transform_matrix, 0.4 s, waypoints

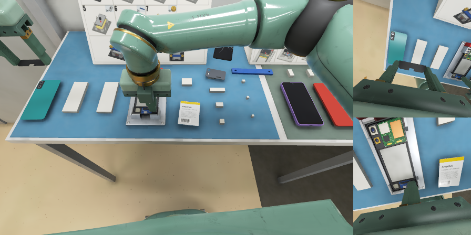R 448 33 869, 0 0 -100, -11 -99 0, 0. L 538 313 983, 0 0 -100, -9 -100 0, 67. Base. Camera 176 -7 1257, 51 -5 -86, -11 -99 0
right matrix: 0.994 -0.114 0.000 0.448 -0.114 -0.994 -0.001 0.033 0.000 0.001 -1.000 0.869; gripper: 0.000
left matrix: 0.996 -0.085 0.003 0.538 -0.085 -0.996 -0.001 0.313 0.003 0.001 -1.000 0.983; gripper: 0.067
base: 0.000 0.000 0.000

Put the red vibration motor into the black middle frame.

right matrix: 0.994 -0.113 -0.008 0.449 -0.113 -0.994 0.000 0.031 -0.008 0.001 -1.000 0.861
left matrix: 0.996 -0.085 0.000 0.538 -0.085 -0.996 0.002 0.313 0.000 -0.002 -1.000 0.984; gripper: 0.063
base: 0.000 0.001 -0.001
